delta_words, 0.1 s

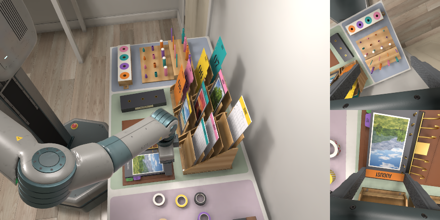R -33 882 386, 1 100 0, -10 0 99, 94. L -62 489 984, 0 100 0, 18 0 98, 128. Camera 909, -4 82 57, 100 5 0

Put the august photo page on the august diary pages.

R down 1 tipaway 0 open 16 L right 0 tipaway 0
